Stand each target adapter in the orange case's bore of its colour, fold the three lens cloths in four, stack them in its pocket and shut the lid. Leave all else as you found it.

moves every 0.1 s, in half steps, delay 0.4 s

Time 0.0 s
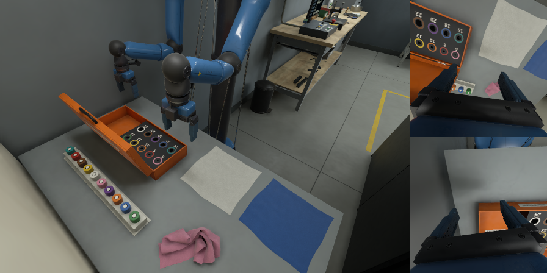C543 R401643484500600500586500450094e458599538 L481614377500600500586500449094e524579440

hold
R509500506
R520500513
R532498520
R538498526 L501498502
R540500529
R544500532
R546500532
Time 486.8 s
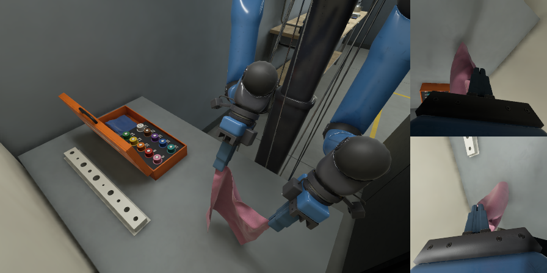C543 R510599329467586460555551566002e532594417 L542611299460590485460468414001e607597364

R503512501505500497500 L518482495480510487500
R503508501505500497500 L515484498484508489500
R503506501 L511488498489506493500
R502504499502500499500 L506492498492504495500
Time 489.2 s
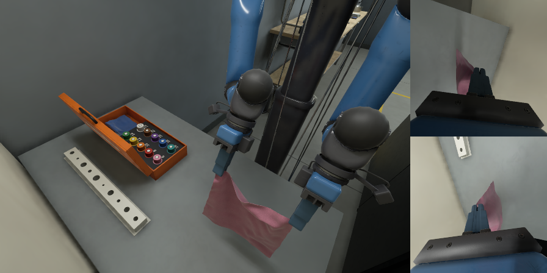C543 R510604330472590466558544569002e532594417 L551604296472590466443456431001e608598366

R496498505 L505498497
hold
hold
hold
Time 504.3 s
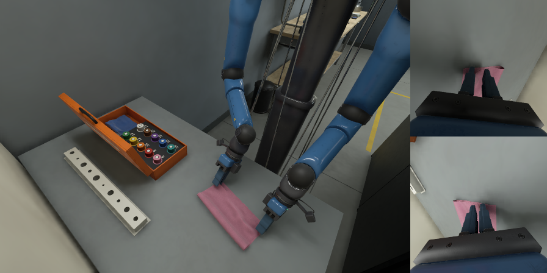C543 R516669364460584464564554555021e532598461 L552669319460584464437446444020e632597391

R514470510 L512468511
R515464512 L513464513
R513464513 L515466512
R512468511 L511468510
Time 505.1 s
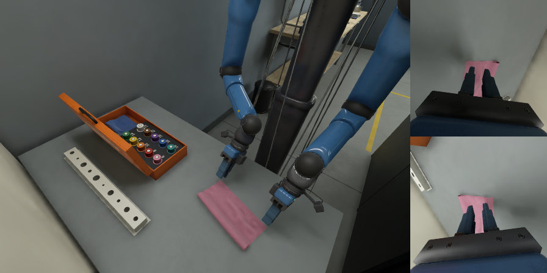C543 R520658368460584464564554555021e530596467 L556658323460584464437446444020e639594397

R470492467516480488500 L497492502518480487500
R468492468518478487504 L495494503518478487505
R468492468518478487500 L498494504515478486500
R471490469516478488500 L497492507515480486500
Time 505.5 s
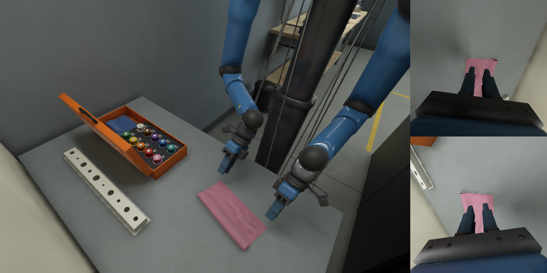C543 R520654367463586465562550560021e532597465 L557654325463586466438450440020e638595396

R474492469516478488500 L497492507516480488500
R476494470515478490500 L496494509517478489500
R482496471514476491500 L496498512515476493500
R489498471512474493503 L493500516511474495503
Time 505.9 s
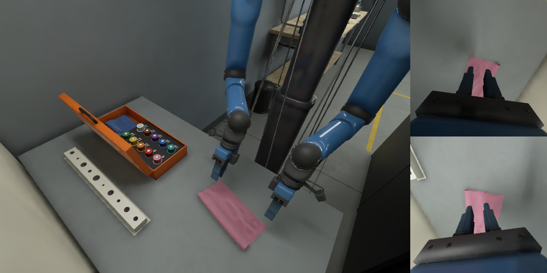C543 R513653359478593472556535575025e535599453 L557652325478593472444464425025e633597389

R494500471508472495500 L493502519510474496500
R496502472508472495504 L494502520510472496500
R498504471508472495500 L492502521509472499500
R498502471507472493500 L491504520509472499505
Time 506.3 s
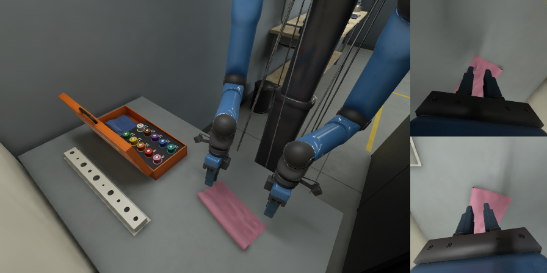C543 R508652353490597480543523587025e532599441 L556652328488597480457477413025e628598385

R498502471506472494500 L491504520509472499500
R498504471507472496500 L491502520509472499500
R499504472508472495500 L492504521509472499500
R498502471508472495503 L491504523509472499500
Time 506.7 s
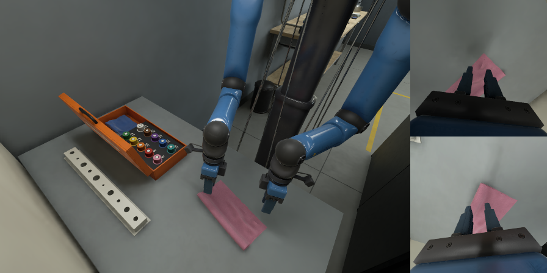C543 R507652346498599485524515596029e529597430 L554652332494599485476484404030e625598383

R498502471507472496500 L491504523509474499500
R500504474507472496500 L491504520509472499500
R503506479507472496500 L487506517506472498500
R509510480505472497500 L484510515504472500500
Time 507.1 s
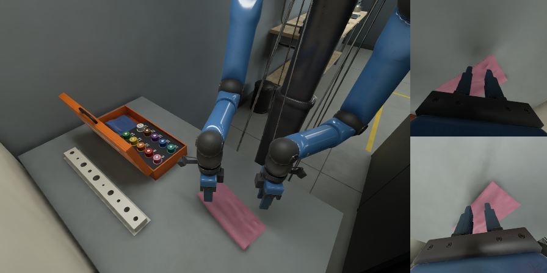C543 R507653339505599491503509600029e526595420 L552653337498599490498490401030e623599381

R515514483502472499500 L482516513504472500500
R520516487501470502500 L480518510504472502500
R522518491503470501500 L479518511502470503500
R522518491503470501500 L480518513503470501500
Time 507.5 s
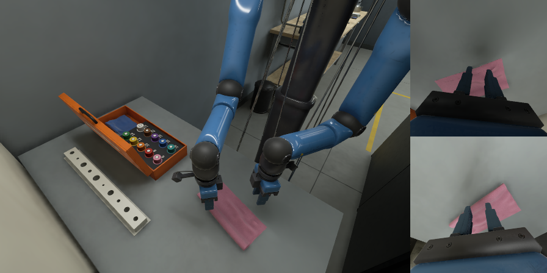C543 R507655334510600498481504598032e524591411 L549654341500600495519495402030e620599379

R522518491501470502500 L479518511503472501500
R521518489501472502500 L478518509501472502500
R521520489500470500500 L478518509501470502500
R520518490500472500500 L479516508503472501500
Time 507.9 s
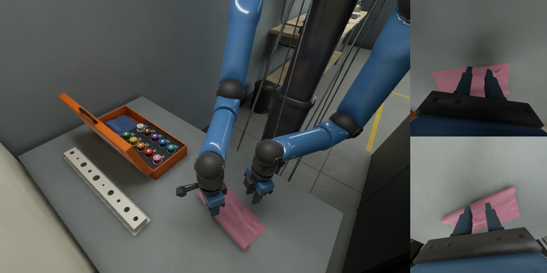C543 R511658331510599502459502591032e524589406 L545659344500600498541498409030e617599378

R513510494500484500500 L488510507503484501500
hold
R500498500500500500500
hold
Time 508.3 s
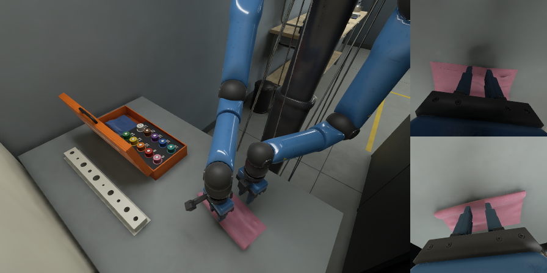C543 R517663328508600505437501578032e526587402 L539663346500600499562500422030e613599376

R500500500 L500502500
R503512501 L499512498
R506524501 L500524496
R504530502 L500530496
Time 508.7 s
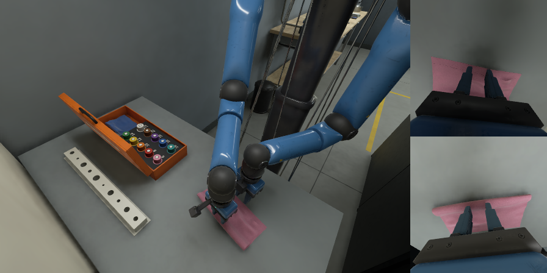C543 R517664328508600506436501577032e526587401 L539664346500600500564500423030e613599376

R503528501 L499528498
R503524501 L500524500
R503520501 L500518500
R501508502 L500512500
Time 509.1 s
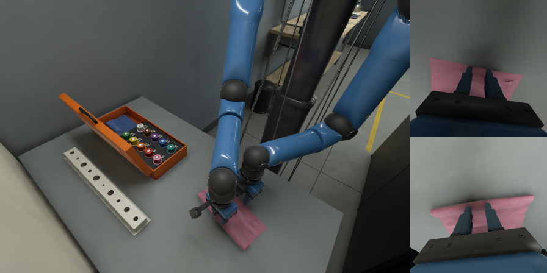C543 R518667328508600506436500577032e526586400 L539668346500600500564500423030e612599376

L500506500
R500502500
R499504498
R500508500
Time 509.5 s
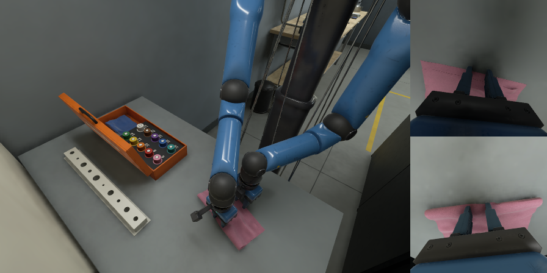C543 R518672328508600506436501577032e526585399 L539672346500600500564500423030e612599375

R500508500500500500494 L500506500500500500496
hold
hold
hold
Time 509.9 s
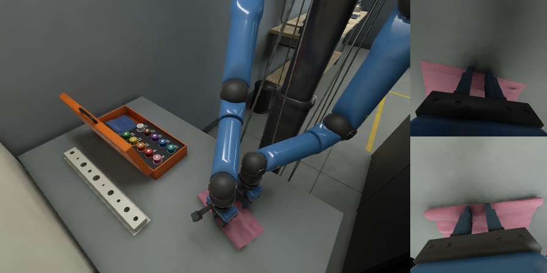C543 R519672329508600506436501577032e526585399 L539672346499600500564500423030e612599375

R498506501
hold
R498506501502500499495 L503504501501500497494
hold
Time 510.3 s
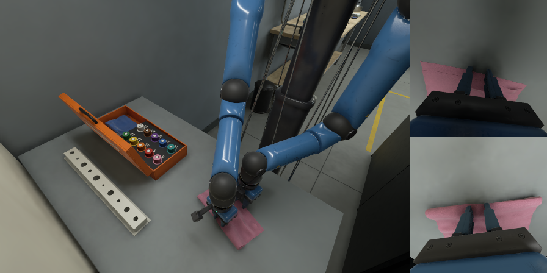C543 R519672328507600505436501577026e526585399 L539672346499600499564500423027e612599375

L500506500
R499508503 L500506500500500500500
R499508503500500500494 L502506499500500500495
hold
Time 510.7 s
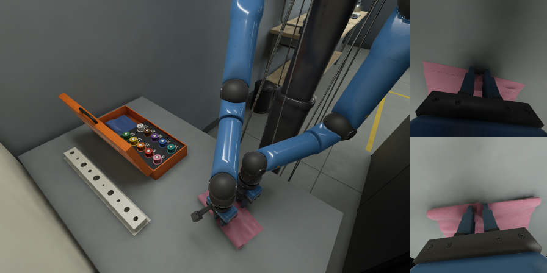C543 R518672328508600506436500577021e526585399 L539672346500600500564500423021e612599375

R500506500502500499494 L503506501499500498494
hold
R498508501 L503506501502500499500
hold
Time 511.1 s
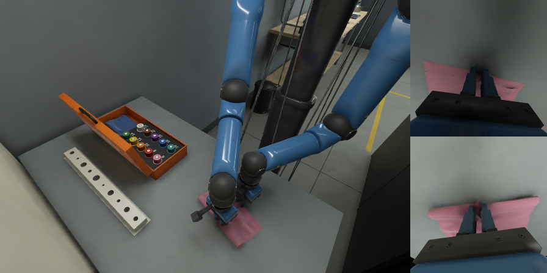C543 R519672328507600505436501577016e526585399 L539672346499600499564500423016e612599375

R499508503500500500497 L503508501501500497497
R498506501500500500504
R500506500502500499490 L502506499502500499495
hold
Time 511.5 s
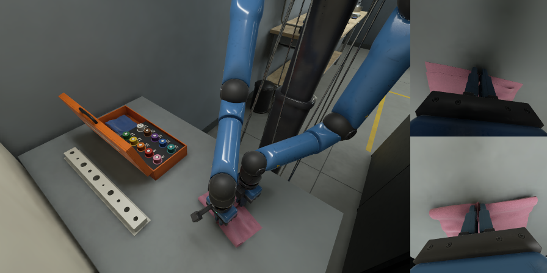C543 R518672328508600506436501577011e526585398 L539672346499600499564500423009e612599375

R500508500 L504508500
L504508500499500498500
R501506502
hold
